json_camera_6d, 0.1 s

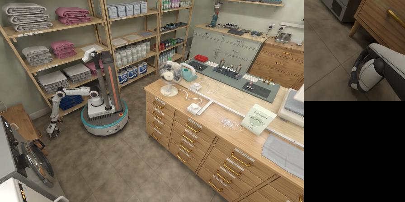R -1292 473 1878, 2 76 64, -36 61 -71, 5, tips 24 47 154, 25 83 157, 9 64 89, -14 60 80, -31 60 73. Base. Camera 1662, 2 -75 -66
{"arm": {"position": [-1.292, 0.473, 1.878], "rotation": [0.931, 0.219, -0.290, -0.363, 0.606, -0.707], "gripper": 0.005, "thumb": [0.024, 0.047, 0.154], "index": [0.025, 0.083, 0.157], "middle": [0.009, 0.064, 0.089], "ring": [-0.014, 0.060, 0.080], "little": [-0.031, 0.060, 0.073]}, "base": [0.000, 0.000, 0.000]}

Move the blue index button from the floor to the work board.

{"arm": {"position": [-1.274, 0.455, 1.862], "rotation": [0.915, 0.259, -0.310, -0.404, 0.602, -0.689], "gripper": 0.000, "thumb": [0.025, 0.053, 0.153], "index": [0.027, 0.077, 0.154], "middle": [0.009, 0.064, 0.089], "ring": [-0.015, 0.061, 0.079], "little": [-0.031, 0.060, 0.073]}, "base": [0.000, 0.000, 0.000]}
